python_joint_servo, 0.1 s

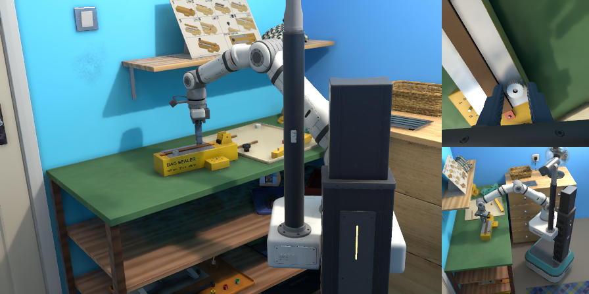R joints -52 43 70 0 67 124, 460 521 93, 0 0 -100, 95 31 0, 29. Torso joints 388. Base. Camera -1305 112 624, 94 17 -30, 17 -98 -5
arm.servo_j([-0.915, 0.751, 1.217, 0.003, 1.173, 2.171])
arm.gripper.move(0.029)
torso.move(0.388)
base.move(0.000, 0.000, 0.000)

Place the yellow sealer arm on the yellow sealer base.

arm.servo_j([-0.915, 0.747, 1.211, 0.003, 1.183, 2.172])
